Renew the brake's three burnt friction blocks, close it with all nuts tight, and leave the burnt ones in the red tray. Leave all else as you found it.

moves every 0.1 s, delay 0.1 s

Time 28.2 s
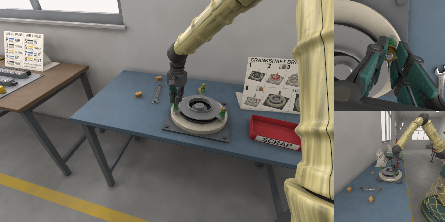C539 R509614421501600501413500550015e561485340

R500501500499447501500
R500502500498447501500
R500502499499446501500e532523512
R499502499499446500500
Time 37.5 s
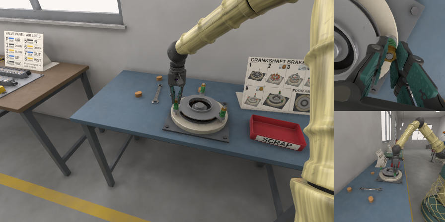C539 R509613421500600500400500504015e571489342

R500500499499446500500
R500500499499447500500e529523510
R500500499499446500500
R500500499499446501500
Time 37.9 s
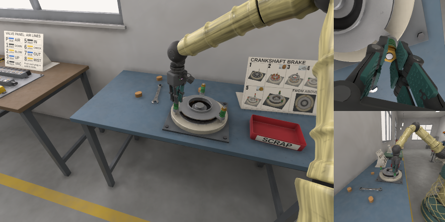C539 R509613421501600501428501431015e584498346

R500500499499446501500e523524509
R500500499499446500500
R500500499499446500500e519523508
R500500499499446500500
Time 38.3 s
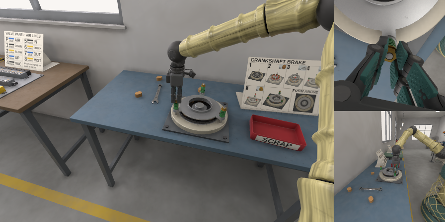C539 R509613421500600501501501400015e593507350

R500500499499447500500
R499500499499447500500e512520506
R499500499499446500500
R499500499499446500500e511520506
